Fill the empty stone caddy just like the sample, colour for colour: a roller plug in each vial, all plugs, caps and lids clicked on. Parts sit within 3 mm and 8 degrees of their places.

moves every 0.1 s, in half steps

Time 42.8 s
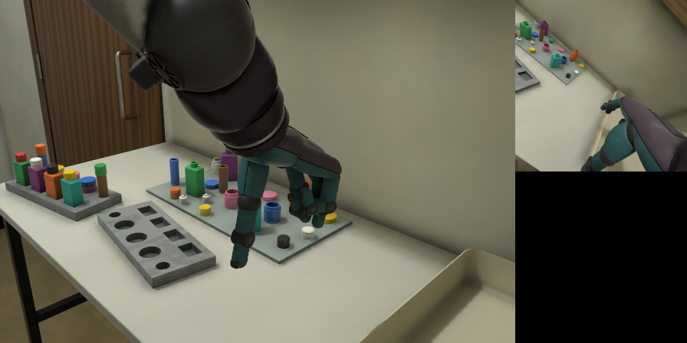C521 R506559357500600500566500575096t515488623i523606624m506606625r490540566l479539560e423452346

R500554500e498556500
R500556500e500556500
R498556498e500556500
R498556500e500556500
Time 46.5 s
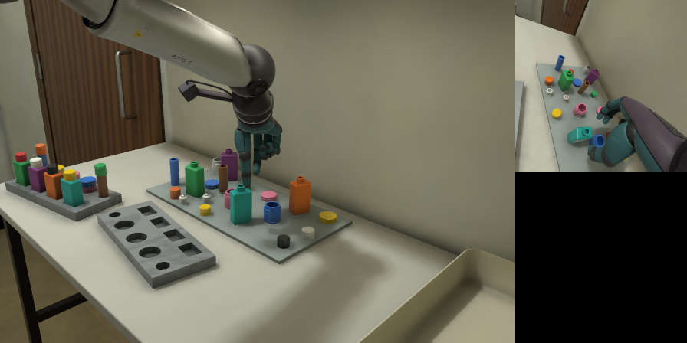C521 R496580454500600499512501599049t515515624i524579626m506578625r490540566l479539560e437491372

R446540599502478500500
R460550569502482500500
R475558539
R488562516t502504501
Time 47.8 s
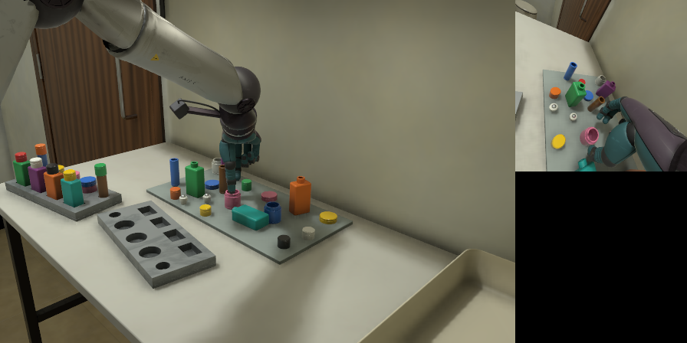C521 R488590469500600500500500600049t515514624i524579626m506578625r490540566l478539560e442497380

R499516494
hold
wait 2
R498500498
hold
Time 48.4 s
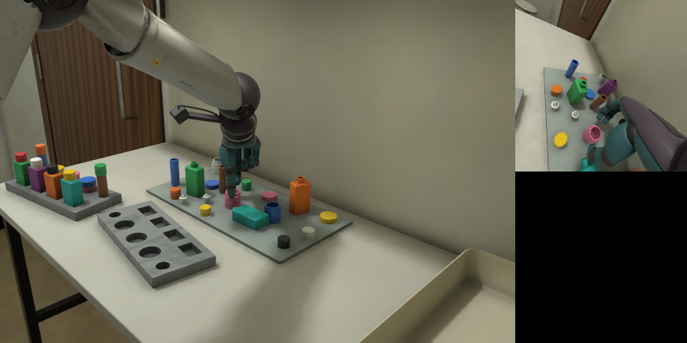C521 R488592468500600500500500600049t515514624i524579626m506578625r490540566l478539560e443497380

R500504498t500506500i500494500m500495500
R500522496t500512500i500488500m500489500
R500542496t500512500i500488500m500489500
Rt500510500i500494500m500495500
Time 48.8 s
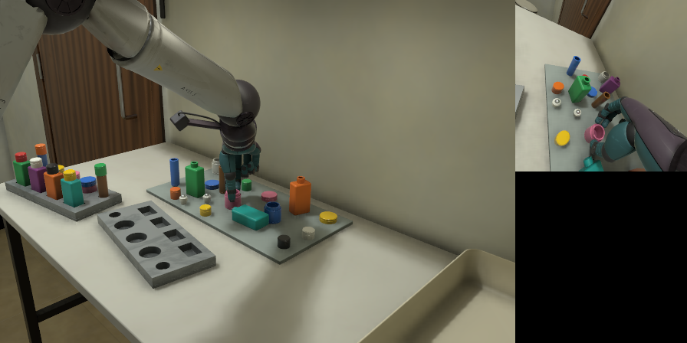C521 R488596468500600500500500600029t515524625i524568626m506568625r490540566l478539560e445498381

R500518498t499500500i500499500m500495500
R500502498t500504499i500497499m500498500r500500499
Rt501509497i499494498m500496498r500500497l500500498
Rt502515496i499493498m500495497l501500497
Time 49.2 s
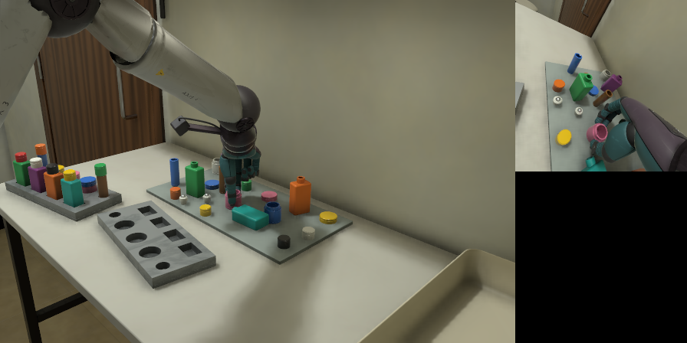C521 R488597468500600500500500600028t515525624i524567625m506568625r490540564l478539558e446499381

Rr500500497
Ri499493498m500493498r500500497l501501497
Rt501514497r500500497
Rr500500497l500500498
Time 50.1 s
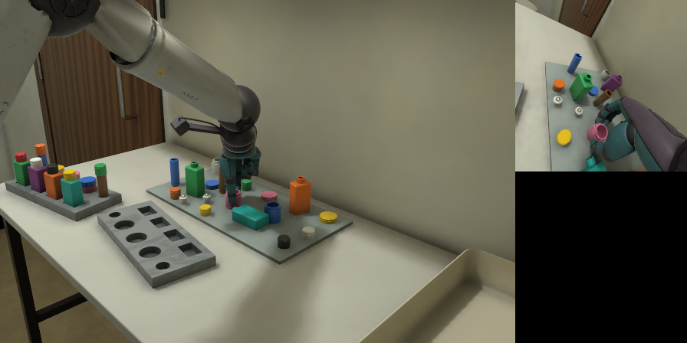C521 R488597468500600500500500600027t515525624i524566625m506568625r491541558l479541552e446499381

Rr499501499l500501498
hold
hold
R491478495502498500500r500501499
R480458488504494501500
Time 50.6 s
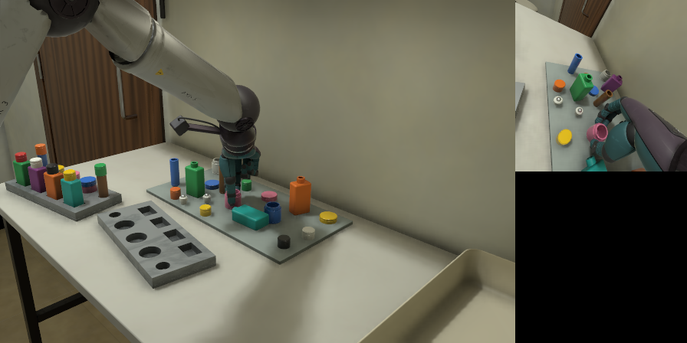C521 R488597468500600500500500600027t515525624i524566625m506568625r490542557l478542551e445499380

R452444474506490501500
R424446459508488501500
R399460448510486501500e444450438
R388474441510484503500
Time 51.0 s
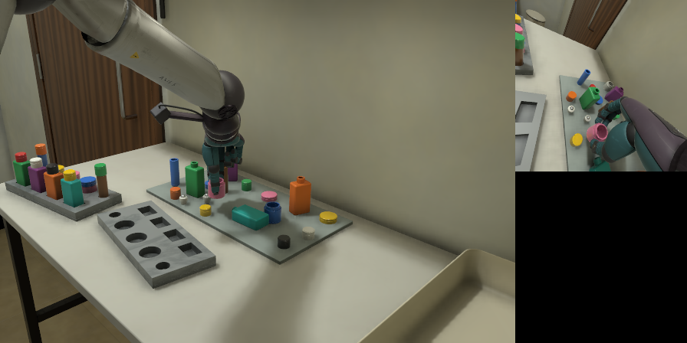C521 R478588463500600504494496600027t515525624i524566625m506568625r490542556l478542551e439492372

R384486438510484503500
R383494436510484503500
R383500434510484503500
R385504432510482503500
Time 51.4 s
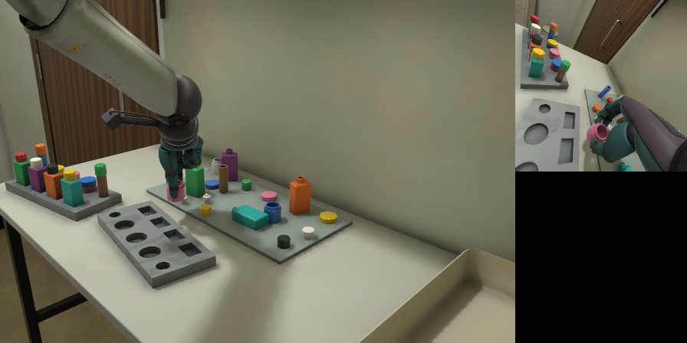C521 R459587453498599510485489598027t515525624i524566625m506568625r490542556l478542551e430485362

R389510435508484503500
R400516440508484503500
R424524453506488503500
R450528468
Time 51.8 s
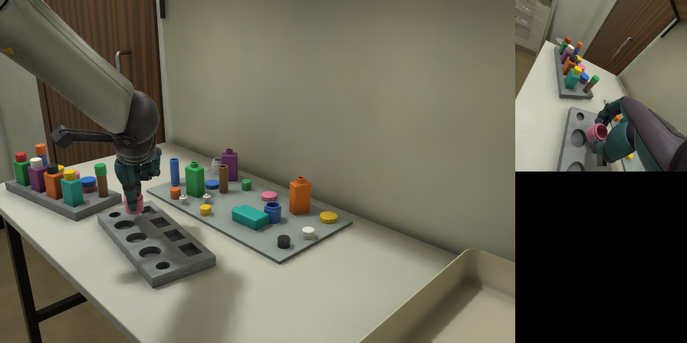C521 R442589444496599515476484596027t515525624i524566625m506568625r490542556l478542551e422482355

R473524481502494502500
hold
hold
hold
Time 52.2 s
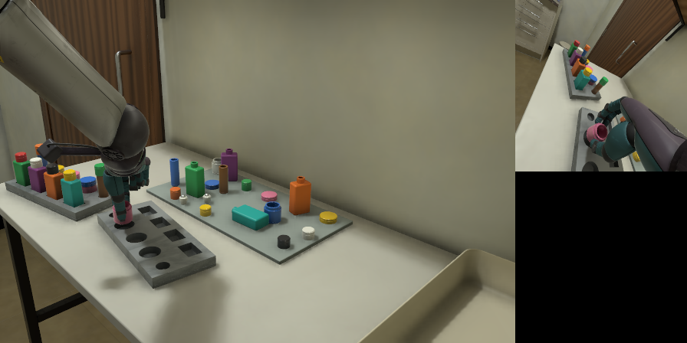C521 R439592442495599516474483595027t515525624i524566625m506568625r490542556l478542551e423483354

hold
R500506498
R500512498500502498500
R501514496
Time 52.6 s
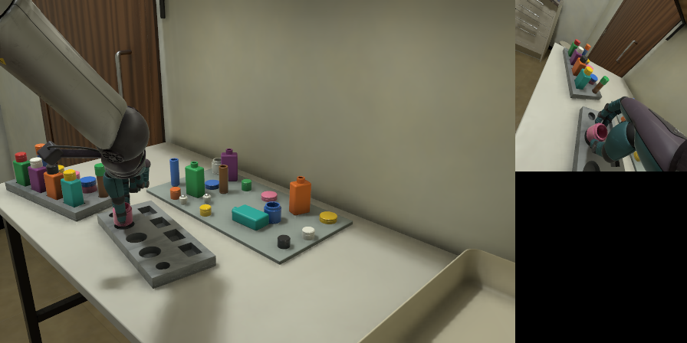C521 R439593442495599516474483595027t515525624i524566625m506568625r490542556l478542551e424483354

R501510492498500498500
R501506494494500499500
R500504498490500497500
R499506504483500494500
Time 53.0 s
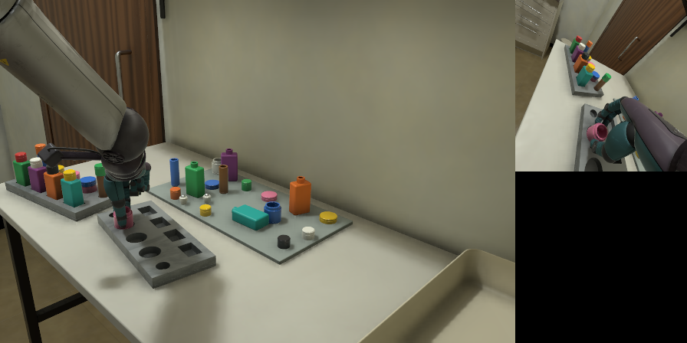C521 R439595441496599512474487596027t515525624i524566625m506568625r490542556l478542551e425483355

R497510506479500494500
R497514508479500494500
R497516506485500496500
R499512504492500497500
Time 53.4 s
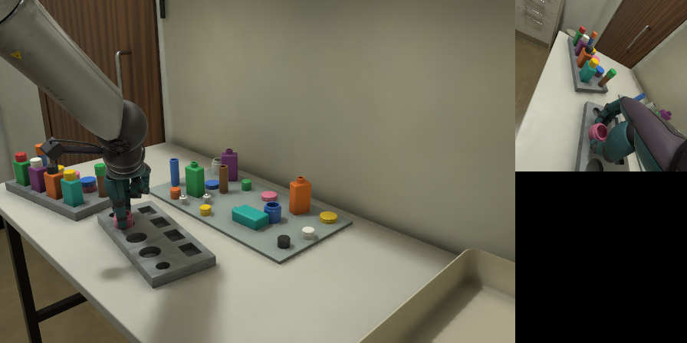C521 R439597442499600502474498596027t515525624i524566625m506568625r490542556l478542551e424483359

hold
hold
hold
hold
Rt501507499i500497500m500496499
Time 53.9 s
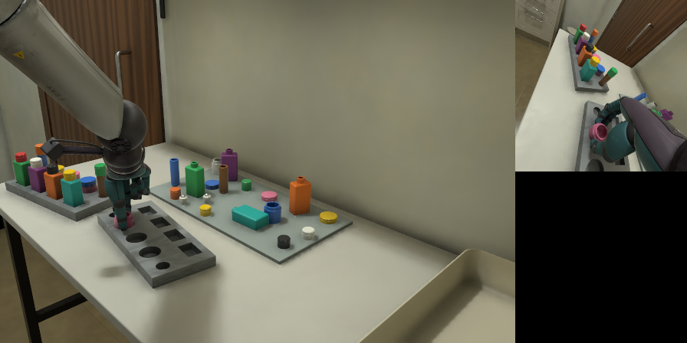C521 R439598442499600501474499597027t515525624i524566625m506568625r490542556l478542551e424483360

R498498496t499500500i500499500m500499500
R498496496t500498500i500502500m500502500
R498490496t500496500i500504500m500504500
R500470500500502500500t500490500i500511500m500511500r500499502l500499501
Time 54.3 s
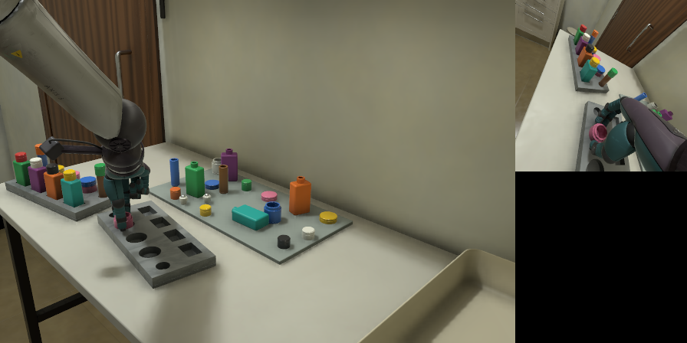C521 R439597442499600501474499597034t515522624i524570625m506571625r490542556l478542551e423483360

R505446505500506500500r500497503l501498505
R515422526500512500500t500494500m500506500r500499506l500499504
R526412549500516500500t500499500r500500504l501498504
R542418577500520500500r500499503l500499504
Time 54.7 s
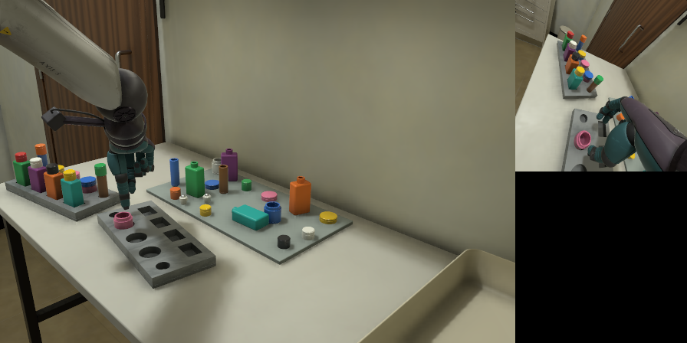C521 R441585447500600501480499598049t515515625i524578625m506579625r490540562l479539556e416481359

R552434598500522500500r500500502l501499504
R560458612500522500500r500500502
R563474617500522500500r500500502
R565486621500522498500r500500502l500500501
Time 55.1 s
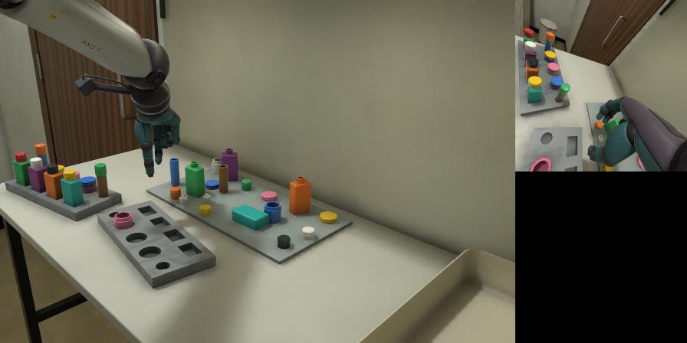C521 R451578465499600500492500600049t515515625i524578625m506579625r490540564l479539559e421483367

R565492621500522498500
R565496623500522498500
R563500621502522500500r500500501
R563502621502522500500
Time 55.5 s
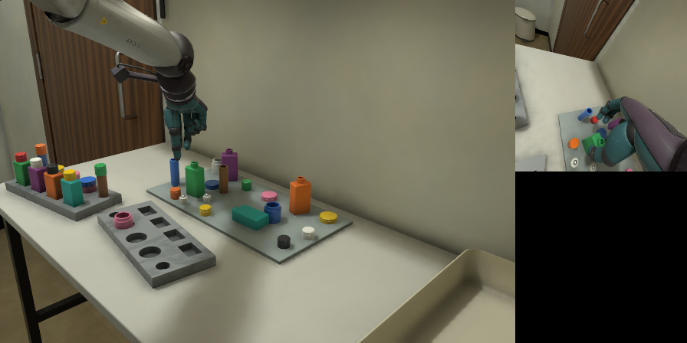C521 R462578485499600499505501600049t515515625i524578625m506579625r490540566l479539560e428490382

R565506621502522498500
R565512621502522498500
R563524617502522498500
R557542606502522498500
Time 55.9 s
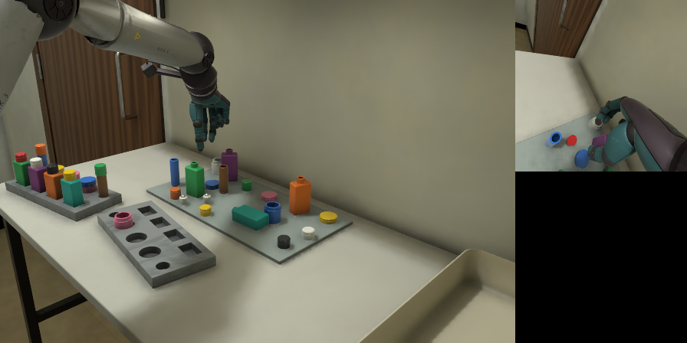C521 R472580505500600499517501599049t515515625i524578625m506579625r490540566l479539560e432502399

R547558587502520500500
R531564559502516500500
R518560530502510500500
R507540509
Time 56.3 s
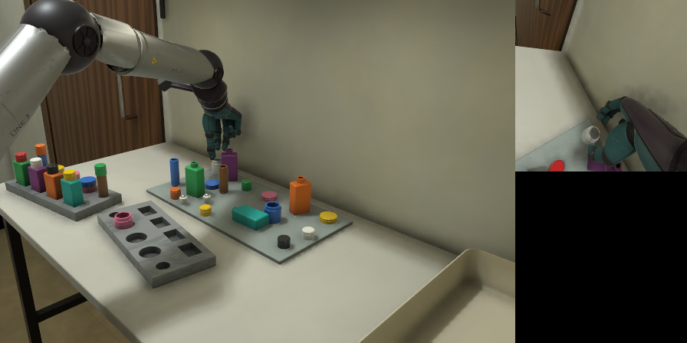C521 R477590515500600500525500597049t515515625i524578625m506579625r490540566l479539560e434514411

R504520500
hold
hold
hold
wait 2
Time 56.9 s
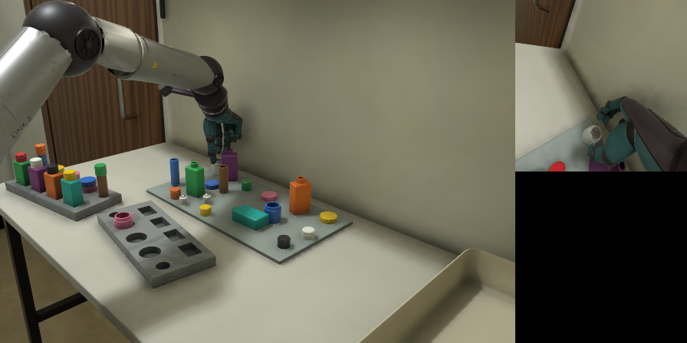C521 R477592515500600500525500597049t515515625i524578625m506579625r490540566l479539560e435515412

hold
R501498496
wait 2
R501522496t500512500i500488500m500488500
R502542498
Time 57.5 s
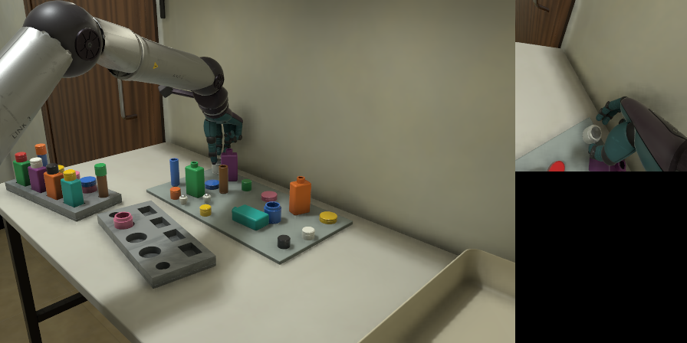C521 R477593515500600500525500597037t515521625i524572626m506573626r490540566l479539560e435515412

Rt500512500i500489500m500488500
R502518498t500504499i499498499m500498499
Rt501509498i499496499m500498499r500501498l500501498
Rt501510497m500497498r500500497l501500497
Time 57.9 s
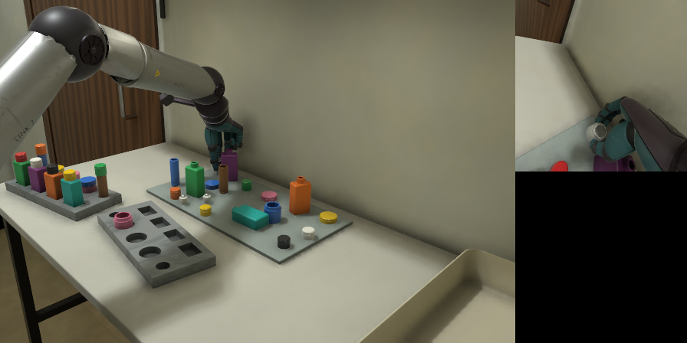C521 R478597515500600500525500597028t515526624i524568625m506568625r490540565l479539558e436517412

Rt501511498i499494499m500495499r500500497l501500497
Rt501511497i499493498m500494498r500500497l501500497
Rt501512497i499492498m500493498r500500497
Rt501514496r500500497l500500498
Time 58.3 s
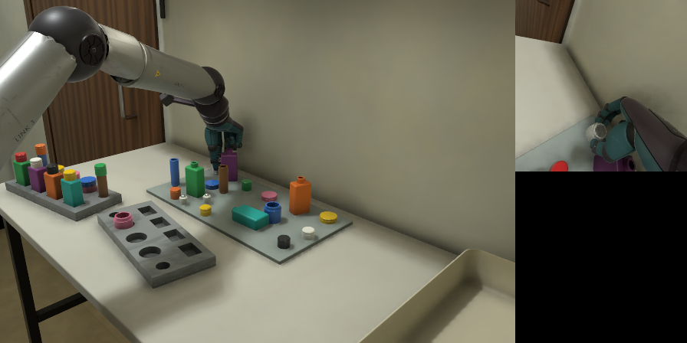C521 R478597515500600500525500597027t515526624i524567625m506568625r490540561l479539555e436517412

Rr500500497l500500498
hold
R500484496r500501498l500501498
R500458496
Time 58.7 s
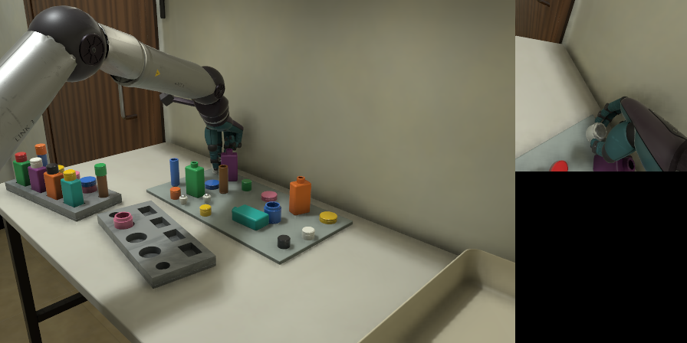C521 R478596515500600500525500597026t515526624i524567625m506568625r491540558l479540553e436517412

R500422496
R500390496500502500500r499501498l500501499
R491386473502510500500
R478408434502524498500
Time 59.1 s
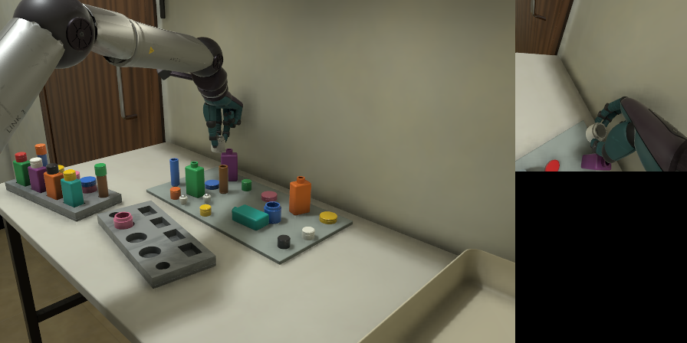C521 R477581513500600501528499596026t515526624i524567625m506568625r490541556l478541552e433512410

R463440394503536496500r500502499l500501499
R454468369503542496500
R450482359505544495500
R450492355506544497500
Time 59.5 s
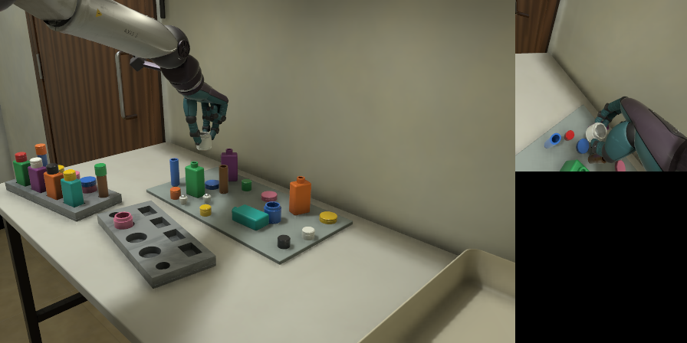C521 R470575494503600503549496587026t515526624i524567625m506568625r490543556l478542551e419494396

R450496355506546497500e384434422
R450498355503546496500
R450500357503546496500
R450500357503546496500
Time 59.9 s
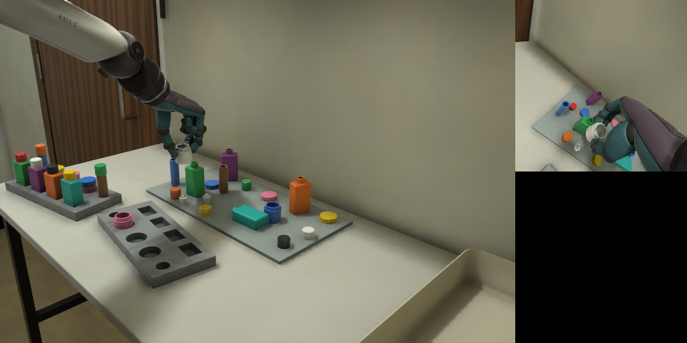C521 R462575471506600505569492572026t515526624i524567625m506568625r490543556l478542551e400484383

R450502357504546498500e433470397
R448504357503546496500e464474384
R450512359503546496500
R451524363503546496500
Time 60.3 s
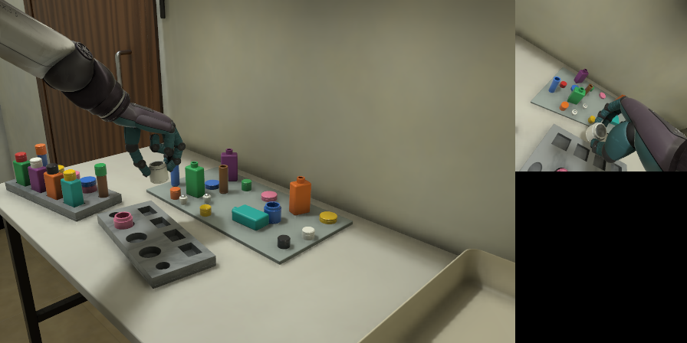C521 R454576448509599506585489551026t515526624i524567625m506568625r490543556l478542551e392480365

R456542374503544496500
R463564392503542494500
R474576421503536494500
R484576454501528496500
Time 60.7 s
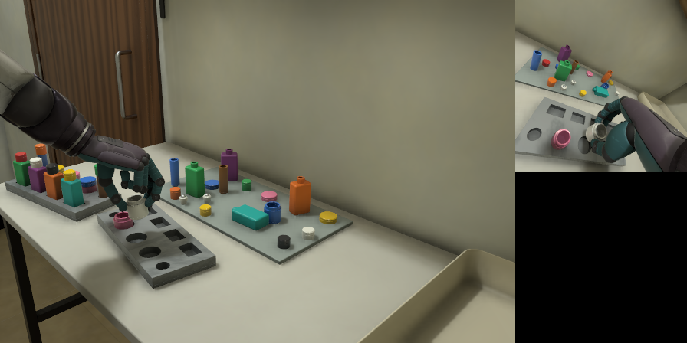C521 R448586431513599506594486531026t515526624i524567625m506568625r490543556l478542551e394479355

R493558479502516498500
R499534492
hold
R501502496500502500500
